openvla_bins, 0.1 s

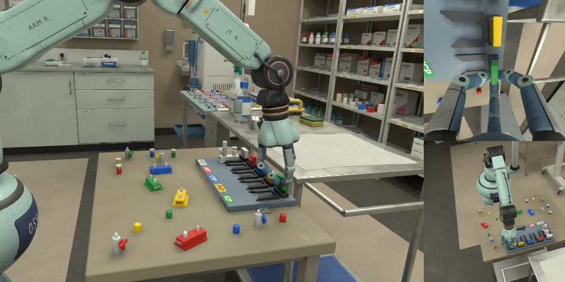R 168 90 831, 15 96 24, 96 -8 -27, 10, tips 0 -13 147, 11 7 147, -11 6 145. Base. Camera 374, 4 -96 -28

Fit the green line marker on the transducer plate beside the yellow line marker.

127 129 129 128 128 128 0 128 128 128 129 127 128 127 128 129 128 128 128
